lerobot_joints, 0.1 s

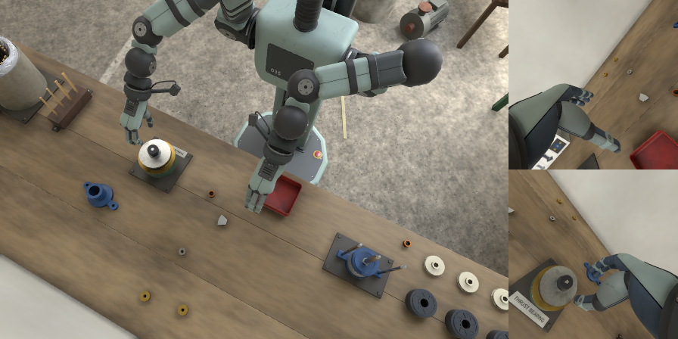R joints 159 -16 -33 113 -39 -13 2, 509 -255 184, -1 1 -100, 100 3 -1, 46, tips 13 10 105, 20 69 106, 5 69 105, -9 34 56. L joints 153 18 52 100 57 -19 -11, 519 104 243, 0 0 -100, -100 0 0, 81, tips 13 10 103, 18 -89 104, 3 -89 105, -11 -90 102. Torso joints 656. Base. Camera 765 198 994, -35 -16 -92, -47 88 3
{"right_j1.pos": 158.7, "right_j2.pos": -16.4, "right_j3.pos": -33.2, "right_j4.pos": 113.1, "right_j5.pos": -38.8, "right_j6.pos": -12.7, "right_j7.pos": 2.1, "right_grip.pos": 57, "right_thumb_x.pos": 12.8, "right_thumb_y.pos": 10.5, "right_thumb_z.pos": 104.5, "right_index_x.pos": 19.6, "right_index_y.pos": 68.6, "right_index_z.pos": 105.5, "right_middle_x.pos": 5.4, "right_middle_y.pos": 68.8, "right_middle_z.pos": 105.3, "right_ring_x.pos": -8.6, "right_ring_y.pos": 33.8, "right_ring_z.pos": 55.8, "left_j1.pos": 152.6, "left_j2.pos": 18.2, "left_j3.pos": 52.2, "left_j4.pos": 100.4, "left_j5.pos": 57.2, "left_j6.pos": -18.8, "left_j7.pos": -10.5, "left_grip.pos": 100, "left_thumb_x.pos": 12.6, "left_thumb_y.pos": 10.3, "left_thumb_z.pos": 103.3, "left_index_x.pos": 17.8, "left_index_y.pos": -89.0, "left_index_z.pos": 104.3, "left_middle_x.pos": 3.4, "left_middle_y.pos": -89.5, "left_middle_z.pos": 105.3, "left_ring_x.pos": -10.6, "left_ring_y.pos": -90.1, "left_ring_z.pos": 102.1, "t1.pos": 656.3, "forward.pos": 0.0, "left.pos": 0.0, "turn_left.pos": 0.0}

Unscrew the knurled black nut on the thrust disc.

{"right_j1.pos": 159.4, "right_j2.pos": -19.3, "right_j3.pos": -29.7, "right_j4.pos": 114.3, "right_j5.pos": -32.2, "right_j6.pos": -11.7, "right_j7.pos": 10.6, "right_grip.pos": 57, "right_thumb_x.pos": 12.9, "right_thumb_y.pos": 10.3, "right_thumb_z.pos": 104.5, "right_index_x.pos": 19.5, "right_index_y.pos": 68.8, "right_index_z.pos": 105.5, "right_middle_x.pos": 5.3, "right_middle_y.pos": 69.0, "right_middle_z.pos": 105.3, "right_ring_x.pos": -8.6, "right_ring_y.pos": 33.1, "right_ring_z.pos": 55.3, "left_j1.pos": 152.6, "left_j2.pos": 18.2, "left_j3.pos": 52.2, "left_j4.pos": 100.5, "left_j5.pos": 57.2, "left_j6.pos": -18.7, "left_j7.pos": -10.4, "left_grip.pos": 100, "left_thumb_x.pos": 12.6, "left_thumb_y.pos": 10.3, "left_thumb_z.pos": 103.3, "left_index_x.pos": 17.8, "left_index_y.pos": -89.0, "left_index_z.pos": 104.3, "left_middle_x.pos": 3.4, "left_middle_y.pos": -89.5, "left_middle_z.pos": 105.3, "left_ring_x.pos": -10.6, "left_ring_y.pos": -90.1, "left_ring_z.pos": 102.1, "t1.pos": 657.0, "forward.pos": 0.0, "left.pos": 0.0, "turn_left.pos": 0.0}
